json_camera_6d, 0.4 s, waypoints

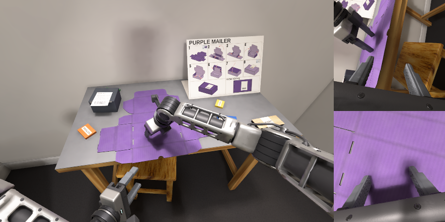R -49 81 642, -27 43 86, 78 -43 45, 76. L -104 225 496, 36 -37 86, 6 93 37, 60. Base. Camera 1299, 0 -73 -69
{"right": {"position": [-0.049, 0.081, 0.642], "rotation": [-0.565, -0.796, 0.216, 0.780, -0.430, 0.454], "gripper": 0.076}, "left": {"position": [-0.104, 0.225, 0.496], "rotation": [0.929, 0.082, -0.360, 0.061, 0.927, 0.370], "gripper": 0.060}, "base": [0.000, 0.000, 0.000]}

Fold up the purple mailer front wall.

{"right": {"position": [-0.049, 0.109, 0.617], "rotation": [-0.570, -0.790, 0.225, 0.779, -0.433, 0.454], "gripper": 0.076}, "left": {"position": [-0.104, 0.225, 0.496], "rotation": [0.930, 0.082, -0.359, 0.061, 0.927, 0.370], "gripper": 0.060}, "base": [0.000, 0.000, 0.000]}
